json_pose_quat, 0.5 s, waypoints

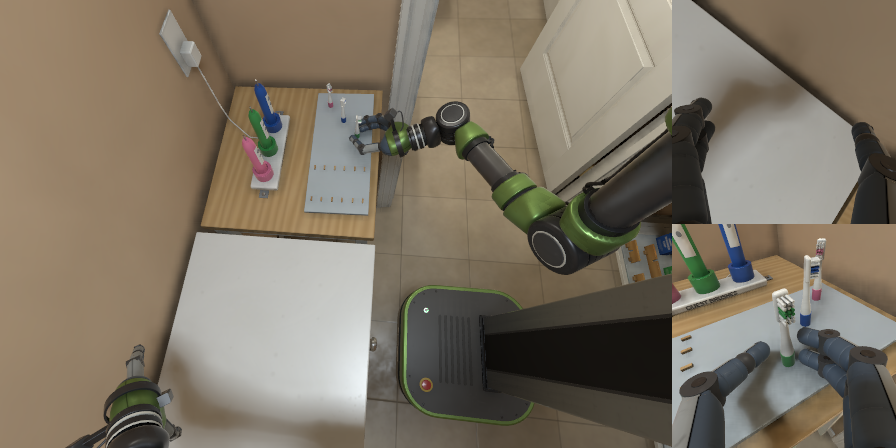R 444 -496 35, 83 -40 -38, -44 -90 -1, 26, tips 0 -22 145, 12 21 147, -12 21 147. L 742 134 168, 39 -3 -92, 48 -85 24, 126, tips 0 75 145, 12 -74 147, -12 -74 147. Base. Camera 406 29 761, 9 -34 -93, -99 -10 -7
{"right": {"position": [0.444, -0.496, 0.035], "rotation": [0.123, 0.808, -0.188, 0.545], "gripper": 0.026, "thumb": [0.000, -0.022, 0.145], "index": [0.012, 0.021, 0.147], "middle": [-0.012, 0.021, 0.147]}, "left": {"position": [0.742, 0.134, 0.168], "rotation": [0.072, 0.942, 0.267, 0.189], "gripper": 0.126, "thumb": [0.000, 0.075, 0.145], "index": [0.012, -0.074, 0.147], "middle": [-0.012, -0.074, 0.147]}, "base": [0.000, 0.000, 0.000]}

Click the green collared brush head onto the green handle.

{"right": {"position": [0.444, -0.496, 0.034], "rotation": [0.130, 0.808, -0.188, 0.544], "gripper": 0.008, "thumb": [0.000, -0.012, 0.145], "index": [0.012, 0.011, 0.147], "middle": [-0.012, 0.013, 0.147]}, "left": {"rotation": [0.071, 0.943, 0.267, 0.184]}, "base": [0.000, 0.000, 0.001]}
